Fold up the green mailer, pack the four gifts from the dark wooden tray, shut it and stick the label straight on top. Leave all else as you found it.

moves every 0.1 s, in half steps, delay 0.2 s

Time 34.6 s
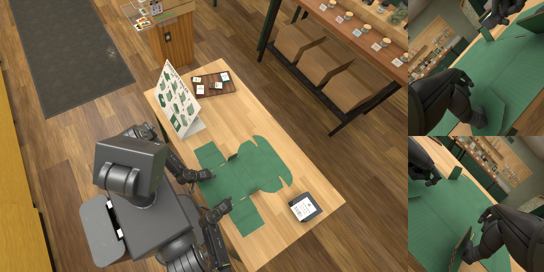C564 R531792293516598513575480562029t517510591i513568592m505537562r492534556l482533550e525729203 L510802329519598506406520471028t513489591i513432591m505463562r492466556l482467550e430731367

R492552509t497500500 Lt502502500
R495538506t498500499e493510519 Lt503502500
Rt498501499
R498508501
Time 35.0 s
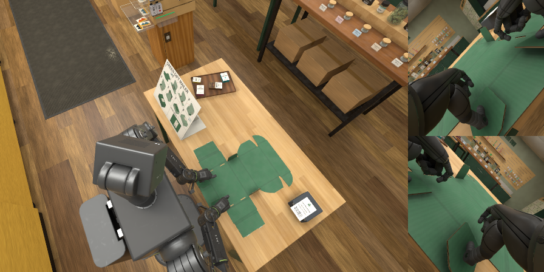C564 R529801296515598514573479565029t514510591i513568592m505537562r492534556l482533550e523732207 L510802329519598506406520471028t513489590i513432591m505463562r492466556l482467550e430731367

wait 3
Rt500499500
R501494498 L499496498
R503462497t501499500 L499464498
R503424495t501499500 L500426500
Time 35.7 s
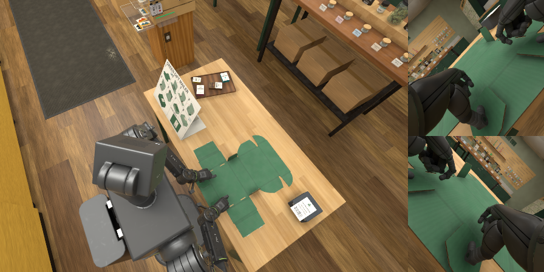C564 R528802296515598514573480565028t512512590i513568592m505537562r492534556l482533550e523732208 L510802329519598506406520471029t513489590i513432591m505463562r492466556l482467550e430731367

R506394492 L500396506502498499500
R514390485500502500500t501499500e534466467 L499388517500496500500e492468542
R540410467499506502500e542456458 L497410551499492502500t498499500e488456552
R572440447497512503500t501500500e544444451 L493440588499488502500e482446560
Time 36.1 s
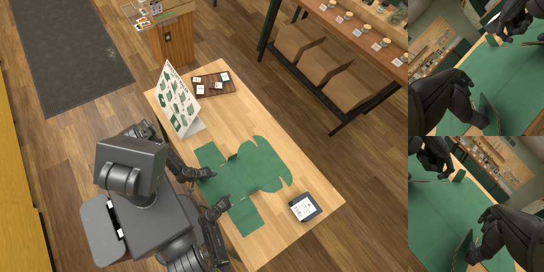C564 R529791296515598514573479565029t513511590i513568592m505537562r492534556l482533550e524730205 L510791329520598506407521471030t516490591i513432591m505463562r492466556l482467550e428729370

R601470428497516505500t500501500e541434444 L493470623497482505500
R621488416497520505500e538428440 L492486647498480507500
R629496409495522506500e535426443 L491496657498478507500
R634500405495524506500e531428451 L489500664498476507500
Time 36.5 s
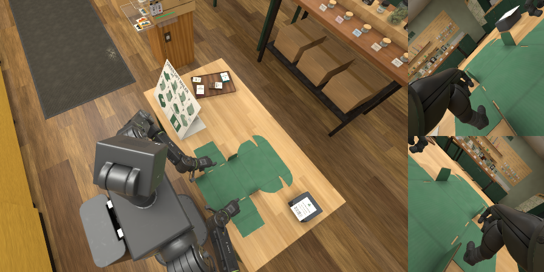C564 R541782288514598512578482561028t513511591i513568592m505537562r492534556l482533550e531722198 L509782343517598506408518464029t514489591i513432591m505463562r492466556l482467550e426721378

R634500405495524506500e527432458 L490500666498476507500
R635504407495524506500e525438465 L489502664498476507500
R624510412495522506500 L491510651497478505500
R608524423497518505500 L492524632497480505500
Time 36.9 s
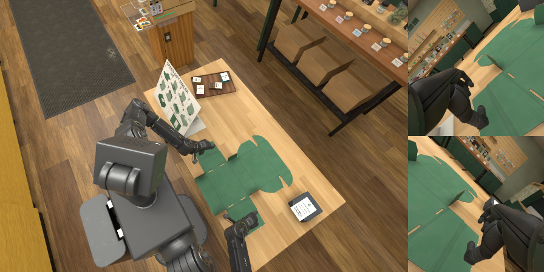C564 R562782273512599508585486551028t513511591i513568592m505537562r492534556l482533550e536711190 L507782369512599506413514453029t514489591i513432591m505463562r492466556l482467550e421710387

R576550446497514503500 L495550593
R545570468 L493570554499492502500
R519562486 L496562522
L496538507
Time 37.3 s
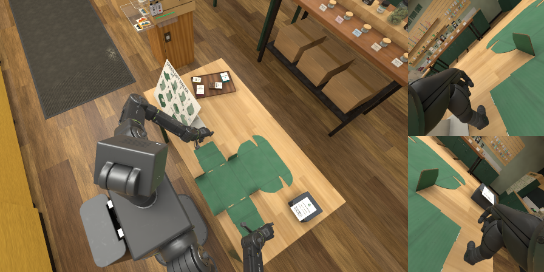C564 R579787262509599505590489543028t513511591i513568592m505537562r492534556l482533550e539705187 L506787389509599506418511444029t514489591i513432591m505463562r492466556l482467550e421705390

R499516496500500500500
hold
hold
hold
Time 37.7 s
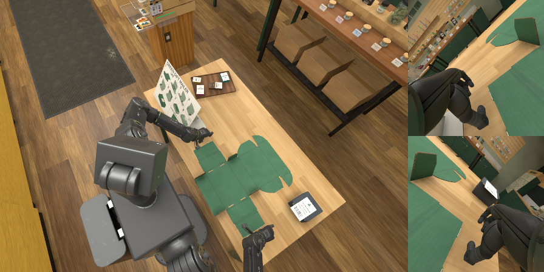C564 R580794261509599504590490542028t513511591i513568592m505537562r492534556l482533550e538709189 L506794390509599505418510444029t514489591i513432591m505463562r492466556l482467550e422709388

R498530501 L500530500
R494558502 L500558500
R492568502500502500500 L499568498
R490556507 L500556494
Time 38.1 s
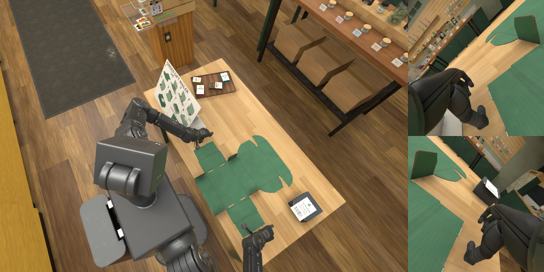C564 R580796261509599504590490542028t513511591i513568592m505537562r492534556l482533550e538710190 L506796391509599506418510443029t514489591i513432591m505463562r492466556l482467550e422710387

R488534510 L505534488
R489514514 L506514484
R489498514 L506498484e511502501
R491484513 L506484484t499500500
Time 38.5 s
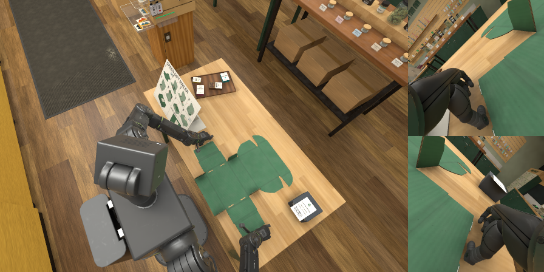C564 R579804262509599504591490541028t513511591i513568592m505537562r492534556l482533550e535716194 L507804390509599506418510443029t514489591i513432591m505463562r492466556l482467550e425716383

R491470513e511486497 L506470486
R491458513t502499500 L507458488t502500500
R490450516 L507450483
R487448519t505499500 L510448478t505500500
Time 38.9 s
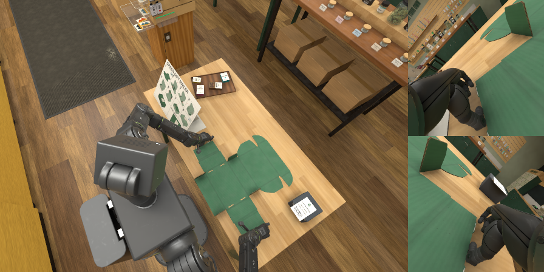C564 R578802264509599504591490541027t509512590i513568592m505537562r492534556l482533550e535716194 L508802388509599506418510443028t509489591i513432591m505463562r492466556l482467550e426715384

R481448529t507499500 L515448468t506500500
R476448539t509498501 L521448458t507501500
R469456551 L528456448t509501500
R464466561t511498500 L533466438t510501500
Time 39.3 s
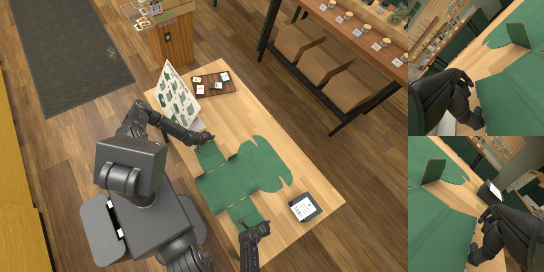C564 R576794267510599504591490541027t508512590i513568592m505537562r492534556l482533550e537713192 L509794385508599506418510444027t508488590i513432591m505463562r492466556l482467550e425712386

R460482568 L539482430t512502500
R459496573e501536546 L543496427500500500500t513503500
R460514575t512496501 L543512427t513504500
R465528565502500499500t510496501 L540528438499500498500t511504500e539544469
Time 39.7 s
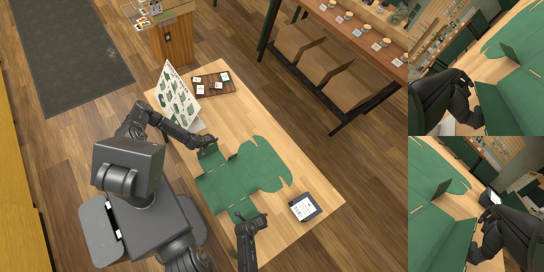C564 R571787275509599504590490541026t510513590i513568592m505537562r492534556l482533550e538714195 L514787376508599506418510444026t509486590i513432591m505463562r492466556l482467550e427712386

R487540525507500502500t505496501 L516540478494500495500t505504500e512524484
R510538484516498504500t500497500 L493540519488502489500t502503500e485498500
R519538461521498508500t498498500 L476538537483502486500t501502500
R516546456523498508500t497499500 L471546536481502485500t499502500
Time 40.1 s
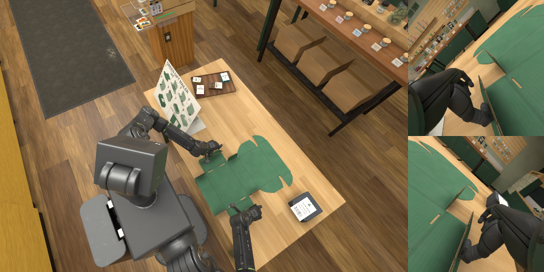C564 R567791284508600506591490541030t521510591i513568592m505537562r492534556l482533550e537720201 L519791369509600503418509444029t521490590i513432591m505463562r492466556l482467550e432719382

R511560467524498510500t497500500 L478560525481502485500t498501500
R507566481521498508500 L488566516481502487500t497501500
R501552498t498501500 L497552503486502489500t497500500
R496530507t498501500 L502530493t497500499
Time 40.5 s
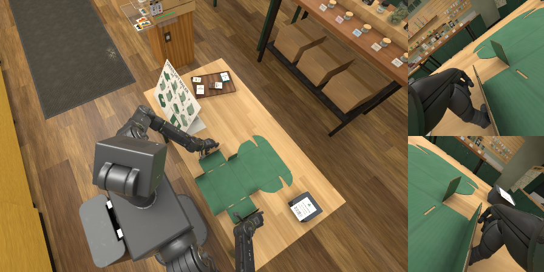C564 R570799278503598518591490541030t517509591i513568592m505537562r492534556l482533550e535718197 L516799374517598493418510444030t519491591i513432591m505463562r492466556l482467550e428717382

R491508511t498501499 L506508486498500499500t496500499
R489492512t499501499 L507492483t496500499
R491478511498500499500t500500499 L506478484505498503500
R491468513495502497500 L506468486t500500499
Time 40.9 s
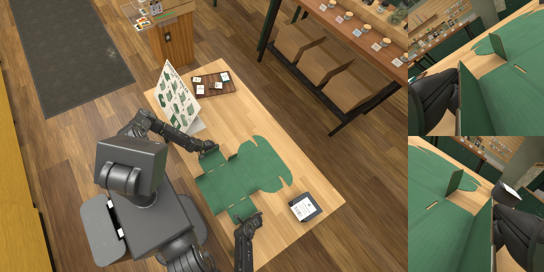C564 R569804279501597523590490541028t512511591i513568592m505537562r492534556l482533550e533721198 L516804373520597488418510444029t513490591i513432591m505463562r492466556l482467550e428720380

R491462513t503499500 L506462486505498503500t503500500
R490460516t505499500e515488500 L508460485
R489458518498500499500 L511458480t506501500
R485458521t507498500 L511456476t508501500
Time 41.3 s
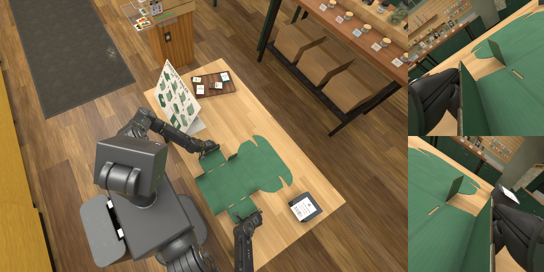C564 R569800280502598521591490541028t509512590i513568592m505537562r492534556l482533550e534720198 L517800372519598491418510444028t508488590i513432591m505463562r492466556l482467550e428719381

R483456528t508498500 L514456471
R478456532t510498500 L519456465t511502500e513494509
R476458539 L521458460t512502500
R477464536t512497500 L519462461t513502500
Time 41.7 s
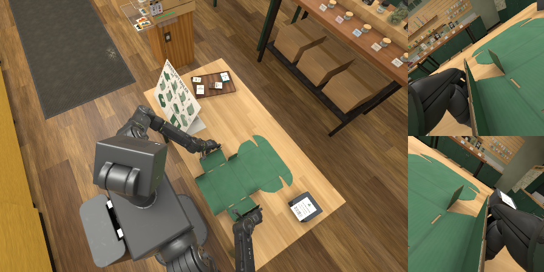C564 R567793283502598520590490542027t508512590i513568592m505537562r492534556l482533550e536718197 L518793369518598491418510444027t507488590i513432591m505463562r492466556l482467550e428717382

R494476508498502499500 L505476490502500501500t513503500
R515490473495502497500t511497500 L487490525507498504500t512503500
R531496443490502495500t508496500 L471496555510498505500t509503500
R537486430489500493500 L462486568512498505500
